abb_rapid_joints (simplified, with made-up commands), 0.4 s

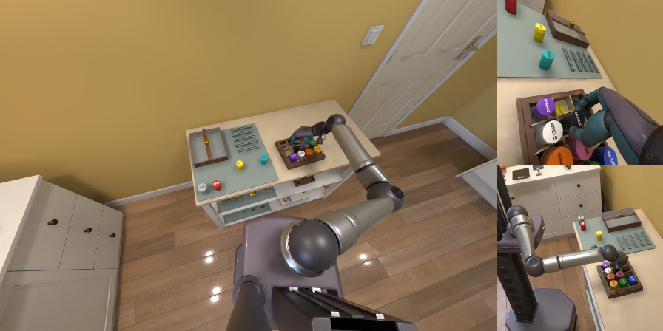R joints 61 104 95 77 -75 69 -53, 597 -91 77, -2 2 -100, 44 90 1, 27, tips 16 25 124, 23 67 126, 6 66 125, -10 43 56, -22 42 50. Torso joints 741. Base. Camera 11 155 811, 51 2 -86, 4 -100 0
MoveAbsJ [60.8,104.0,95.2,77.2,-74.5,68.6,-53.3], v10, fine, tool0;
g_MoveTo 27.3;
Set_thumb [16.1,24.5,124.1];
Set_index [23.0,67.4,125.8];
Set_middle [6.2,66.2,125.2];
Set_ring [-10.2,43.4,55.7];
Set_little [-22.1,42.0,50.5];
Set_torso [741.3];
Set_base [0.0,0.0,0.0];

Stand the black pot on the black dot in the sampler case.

MoveAbsJ [60.8,104.8,94.5,76.7,-75.1,67.8,-54.1], v30, fine, tool0;
g_MoveTo 12.1;
Set_thumb [17.3,54.5,113.6];
Set_index [20.6,47.9,119.6];
Set_middle [5.7,53.9,120.2];
Set_ring [-10.3,43.7,55.6];
Set_little [-21.5,41.5,50.8];
Set_base [-0.1,-0.1,0.0];
